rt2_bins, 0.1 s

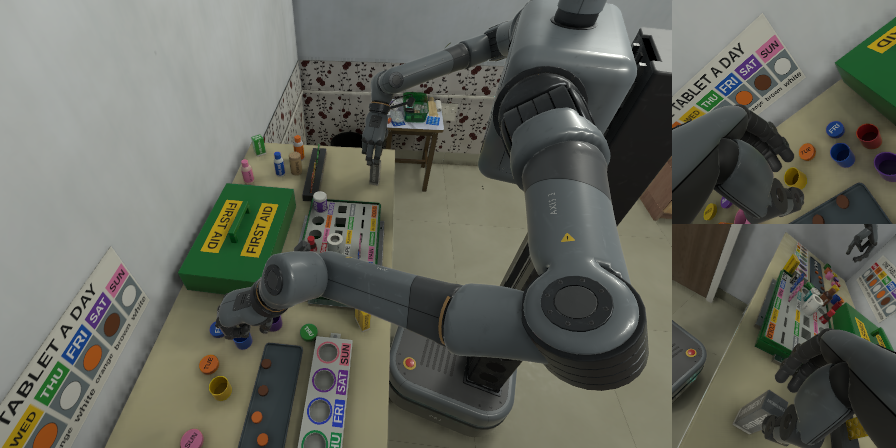R 420 -195 108, 0 0 -100, -4 100 0, 38, tips 17 20 123, 26 74 124, 6 74 124, -13 40 66. L 440 500 194, 0 0 -100, -95 -30 0, 29, tips 17 -24 124, 26 -70 125, 6 -69 125, -13 -40 66. Base. Camera 147 749 833, 28 -63 -73, -92 -39 -2

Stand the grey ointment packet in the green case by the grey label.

0 128 128 123 128 128 128 172 128 129 128 128 127 128 128 127 128 128 128 128 128 128 128 128 128 128 178 128 128 128 128 128 128 128 128 128 128 128 128 128 128 128
